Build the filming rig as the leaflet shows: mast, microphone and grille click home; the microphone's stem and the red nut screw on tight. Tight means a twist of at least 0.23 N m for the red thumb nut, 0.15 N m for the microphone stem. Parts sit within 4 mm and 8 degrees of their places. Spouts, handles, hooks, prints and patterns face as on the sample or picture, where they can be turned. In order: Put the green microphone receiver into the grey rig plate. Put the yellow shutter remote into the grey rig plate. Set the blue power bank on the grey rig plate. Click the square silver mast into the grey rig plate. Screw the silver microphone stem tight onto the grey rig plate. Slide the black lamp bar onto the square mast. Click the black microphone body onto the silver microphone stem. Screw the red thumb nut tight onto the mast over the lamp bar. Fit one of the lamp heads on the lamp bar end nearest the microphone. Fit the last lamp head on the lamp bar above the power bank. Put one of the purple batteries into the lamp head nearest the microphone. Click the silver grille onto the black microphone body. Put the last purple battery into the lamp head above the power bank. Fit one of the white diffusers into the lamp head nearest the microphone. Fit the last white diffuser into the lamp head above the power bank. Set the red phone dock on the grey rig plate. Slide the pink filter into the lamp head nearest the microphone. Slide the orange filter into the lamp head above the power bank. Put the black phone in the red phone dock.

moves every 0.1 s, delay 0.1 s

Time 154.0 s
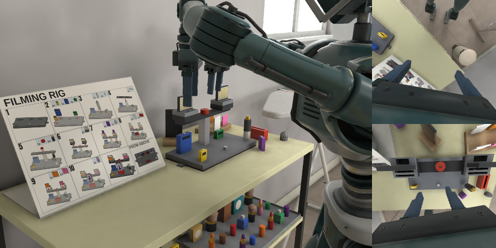C516 R535570597494600505544498590054e609537606 L506553489500600500485500401110e516508414

R552507514499486498500
R551510514499486498500e552502489
R550516513500486497500e549503485
R547522513500485498500e547503482
R544529512499485498500
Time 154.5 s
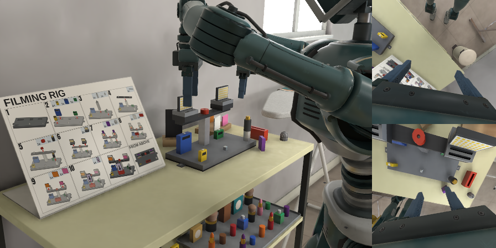C516 R559576603496600503522498598054e631538601 L506553489500600500485500401110e516508414

R539535511499486498500
R532542508499486498500
R525547507500485498500e518500488
R518549505500486498500e511501493
R512550503499489499500e503500498
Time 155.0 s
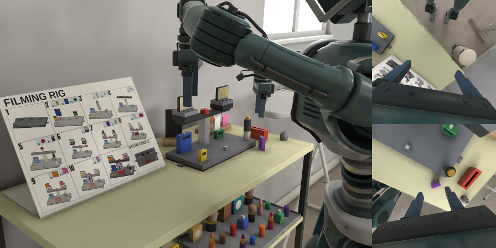C516 R576597608499600501495499600054e649538592 L506553489500600500485500401110e516508414

R507544501499492499500e498499502
R504533501500495499500e495501504
R501519500500497500500
R500508500
hold
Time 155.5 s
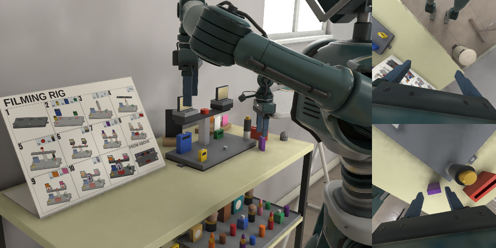C516 R578615608500600499484501599054e648538592 L506553489500600500485500401110e516508414

hold
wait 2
R500509500
R500518500
R500521500
R500518500
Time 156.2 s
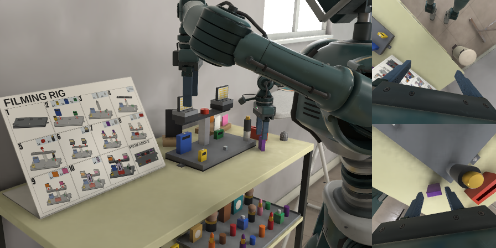C516 R578619608500600499484501599054e646538594 L506553489500600500485500401110e516508414

R500512500
hold
hold
R500499500500500500480
hold
